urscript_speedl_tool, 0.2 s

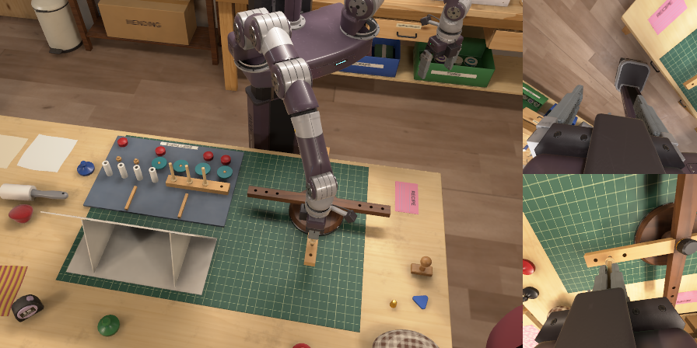R 141 1165 714, 0 100 1, 18 -1 98, 9. L 551 998 1222, 0 100 0, -91 0 -42, 94. Base. Camera 1311, -1 78 62, 100 1 0

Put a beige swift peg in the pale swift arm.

speedl(in_tool([0.004, 0.004, 0.045, 0.00, 0.00, 0.00]), a=5) # right
rq_move(255) # right
speedl(in_tool([0.000, 0.000, 0.000, 0.00, 0.00, 0.00]), a=5) # left
rq_move(0) # left
set_base([0.000, 0.000, 0.00])
